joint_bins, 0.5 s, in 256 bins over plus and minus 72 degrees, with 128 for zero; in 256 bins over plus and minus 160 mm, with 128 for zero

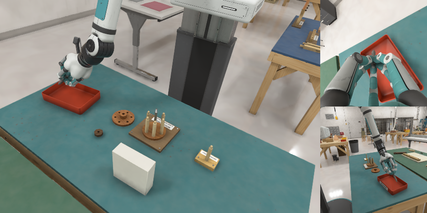R joints 19 64 98 -95 40 -26, 544 -338 105, 6 -70 -72, -6 71 -70, 6, tips 0 -11 145, 11 -4 145, 6 9 145, -6 8 145, -10 -4 145. Torso joints 807. Camera 1054 316 617, -70 -32 -63, -49 87 10

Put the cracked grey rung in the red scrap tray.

128 129 127 127 128 129 0 128 123 132 134 126 134 132 133 134 124 133 134 121 126 134 128
